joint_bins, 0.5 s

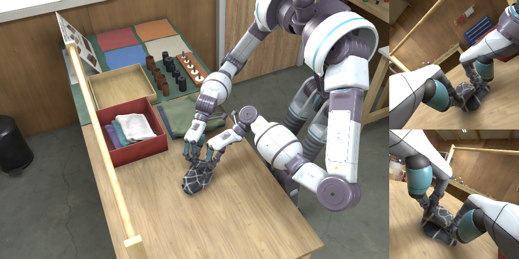R joints 31 31 -44 117 20 -40 23, 568 53 45, 21 39 -90, 77 50 40, 0, tips 20 47 154, 28 63 155, 6 63 153. L joints 48 46 -72 134 -18 -95 82, 513 129 79, 32 13 -94, -93 -15 -33, 0, tips 12 -57 150, 27 -64 155, 5 -69 155. Torso joints 494. Base. Camera 868 1005 1221, -22 -67 -71, -94 35 -4

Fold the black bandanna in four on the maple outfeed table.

136 139 111 134 135 128 108 0 128 128 128 128 128 128 128 128 128 106 125 125 127 100 118 161 0 128 128 128 128 128 128 128 128 128 129 128 128 128
